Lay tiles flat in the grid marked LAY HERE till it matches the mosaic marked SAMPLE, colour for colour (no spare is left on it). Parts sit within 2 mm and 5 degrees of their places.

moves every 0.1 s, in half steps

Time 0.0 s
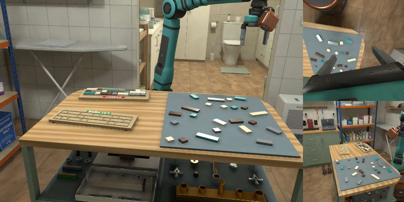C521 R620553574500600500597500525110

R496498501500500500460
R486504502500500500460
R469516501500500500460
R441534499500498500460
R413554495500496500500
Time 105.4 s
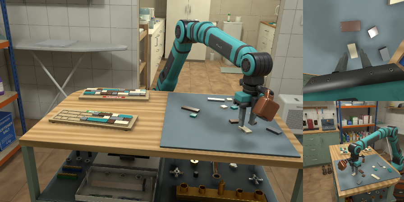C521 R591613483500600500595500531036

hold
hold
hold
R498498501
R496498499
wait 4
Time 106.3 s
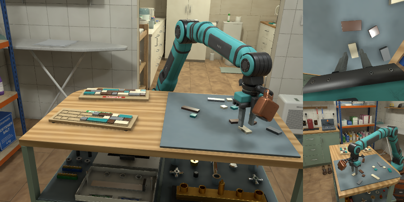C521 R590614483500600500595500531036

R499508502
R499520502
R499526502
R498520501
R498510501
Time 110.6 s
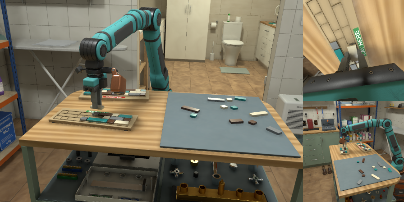C521 R443609510500600500529500596024

R429522515500482500500
R461522510500486500500
R485512507
hold
R501498502
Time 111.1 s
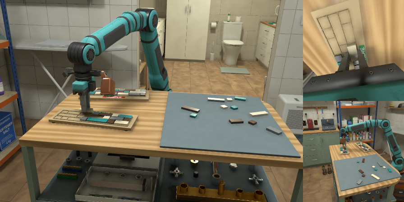C521 R433613512501600500520500598024

hold
hold
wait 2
R505496503
hold
hold
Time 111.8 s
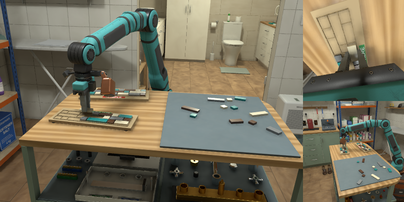C521 R434613512501600500520500598024

hold
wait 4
R501504504
R499512504
R499518504
R499518502
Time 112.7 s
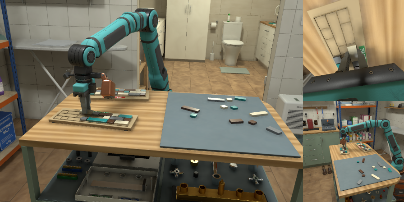C521 R433616512501600500520499598024

hold
hold
hold
R501498502498498501512
hold
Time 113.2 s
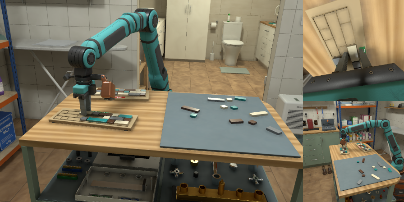C521 R433617512500600500520500598036

hold
hold
R502494501
R505484503500502500500
R514470504
R538454509500506500500
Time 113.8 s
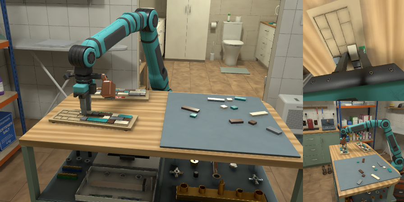C521 R434615512500600500520500598036

R569448514500508500500
R602458519501512502500
R622474523500512500500
R631488525500514500500
R633494526500514500500
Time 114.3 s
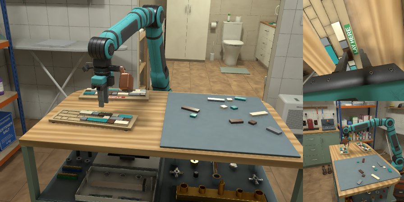C521 R454608515500600500528500596036

R633496524500514500500
R635496524500512500500
R635496526499512498500
R635496526499512498500
R633496526499512498500
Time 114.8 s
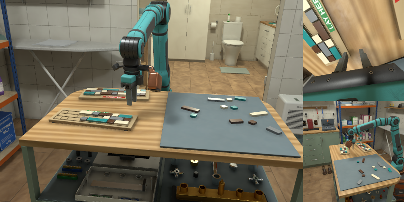C521 R483608520500600500537500593036

R633496524499512498500
R635498526500512500500
R635496526500512500500
R635498526500512500500
R633498524499514498500
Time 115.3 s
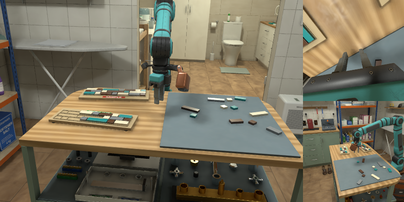C521 R512608525499600500545500589036

R633498526499514498500
R633500526499514498500
R624508523499512498500
R609518521499512498500
R576526515499510498500
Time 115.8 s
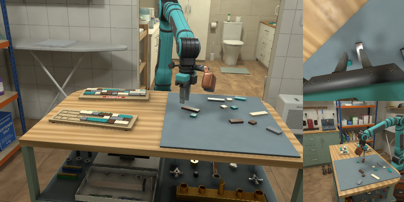C521 R539609530500600500554500584036

R545526509
R518518505500504500500
hold
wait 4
R498498501
hold
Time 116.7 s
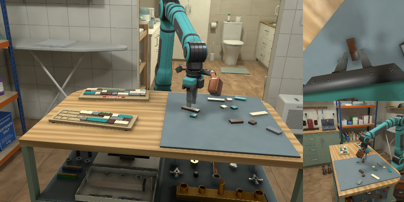C521 R545613531500600500557500582036

R498498501
hold
hold
R499508502
R499518502
R501522502
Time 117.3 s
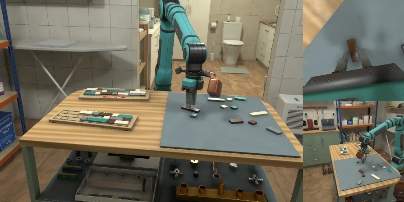C521 R545616531500600500557500582036

R500518500
R501510502
hold
hold
R501496502500500500464
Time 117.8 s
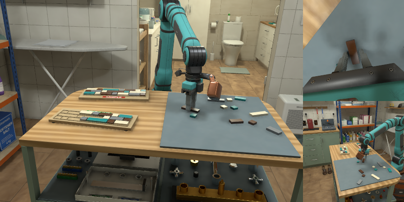C521 R545618531500600500557500582035

hold
hold
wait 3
R496484501
R489470499499498498500
R466452492499494498500
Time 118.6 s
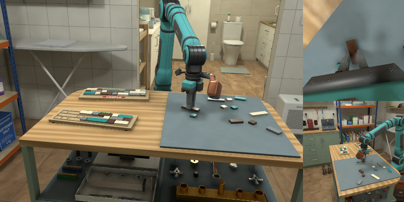C521 R544616530500600500557500582024

R437446484500492500500
R407456476500488500500
R391472471500488500500
R382488469500488500500
R379494468501488502500
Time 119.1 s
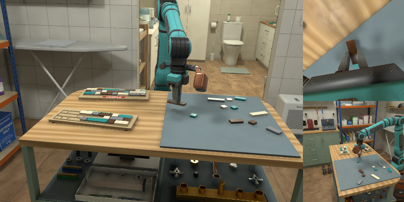C521 R526608525501600500550499587024

R377496468501486502500
R377496468499486502500
R377496468498488501500
R379498468498488501500
R379496468501488502500
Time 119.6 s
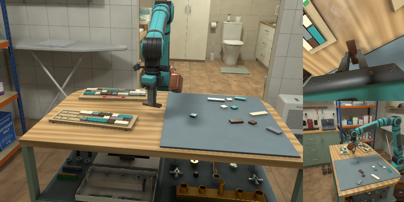C521 R499608518501600500541500591024

R379498468501486502500
R379498468501486502500
R380498470498488501500
R380498470498488501500
R380496470501488502500
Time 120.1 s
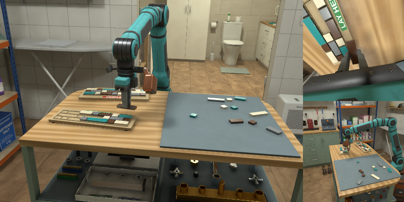C521 R473608511501600500532500595024

R379496468501486502500
R380500470501488502500
R387506472498488501500
R400514474498488501500
R430520482500490500500
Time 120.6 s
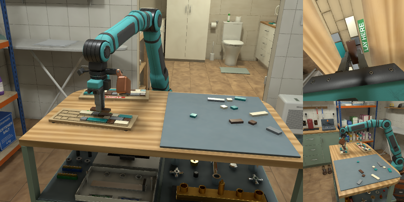C521 R447609504501600500523500597024

R460520491501492502500
R487512498
hold
R501496502
hold
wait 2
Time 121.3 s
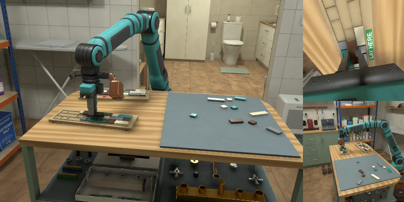C521 R442612503500600500520500598024

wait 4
R503496503
hold
hold
R502504501
R501512502
R501516502
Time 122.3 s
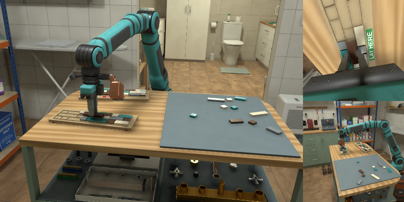C521 R442614503500600500520500598024

R501514504
hold
hold
hold
R501498502500500500512
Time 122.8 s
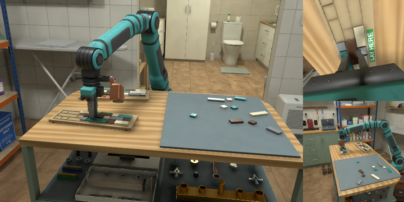C521 R442615503500600500520500598024

hold
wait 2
R502496501
R505486503
R515472502
R542458502500496500500
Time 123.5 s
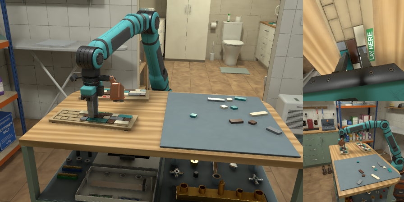C521 R443614503500600500520500598036

R576454502500494500500
R607464501500492500500
R622478502500492500500
R630490502500492500500
R630494502500490500500
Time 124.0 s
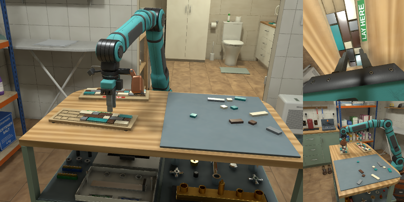C521 R464608503500600500515500599036

R632498501500490500500
R632496499499490498500
R632496501499492498500
R632498501499492498500
R632498501500492500500
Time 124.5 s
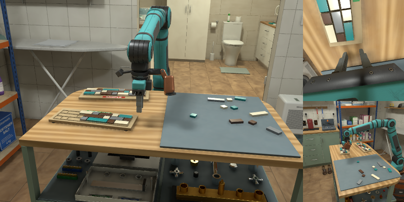C521 R492608502500600500508500600036

R632496501500492500500
R632496501499492498500
R632496501499492498500
R632498501499490498500
R632498501500490500500
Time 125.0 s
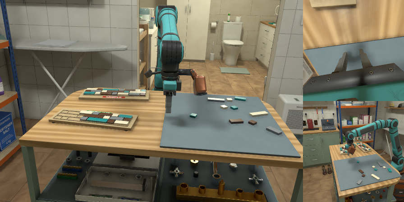C521 R520608502500600500502500600036

R632498501500492500500
R632496501499492498500
R632496501499492498500
R630496502499490498500
R630498502500492500500
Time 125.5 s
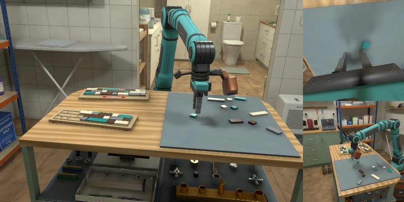C521 R549608502500600500495500600036

R630498502499492498500
R632500501499492498500
R630502500499490498500
R623510500500490500500
R609518500500492500500
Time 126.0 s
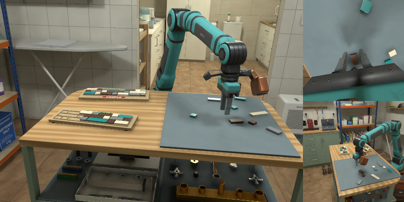C521 R577608501500600500488500599036

R576526502500494500500
R542524502499496498500
R516516504
R504506501499498498500
R501500502
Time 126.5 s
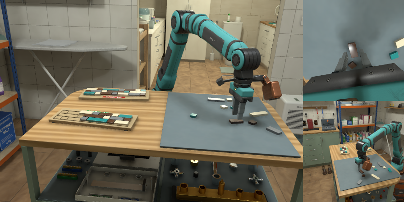C521 R587613501500600500485500599036

hold
hold
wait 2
R496498501
R496498499
hold
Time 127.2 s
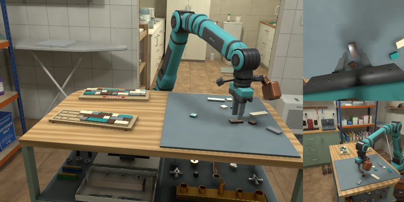C521 R587613501500600500485500599036

hold
hold
R499510502
R499520502500502500500
R499526502
R498520501
